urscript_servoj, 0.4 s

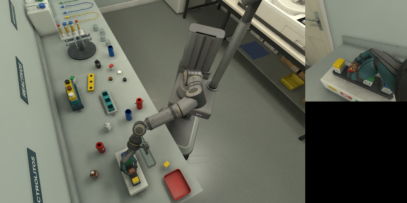R joints 162 -60 115 80 108 45 -20, 678 -151 103, 46 46 -76, 71 -71 0, 26, tips 13 19 104, 18 57 105, 4 58 105. Torso joints 515. Base. Camera 849 -17 1041, -53 -15 -84, -33 94 4
servoj([2.8287, -1.0515, 2.0153, 1.3887, 1.8824, 0.7931, -0.3441])
rq_move(172)
set_thumb([0.013, 0.019, 0.104])
set_index([0.018, 0.057, 0.105])
set_middle([0.004, 0.058, 0.105])
set_torso([0.515])
set_base([0.000, 0.000, 0.0000])

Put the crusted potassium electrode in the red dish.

servoj([2.8187, -1.0258, 1.9882, 1.3781, 1.8336, 0.8088, -0.2954])
rq_move(222)
set_thumb([0.014, 0.035, 0.101])
set_index([0.017, 0.048, 0.103])
set_middle([0.004, 0.053, 0.104])
set_base([0.000, 0.000, -0.0001])
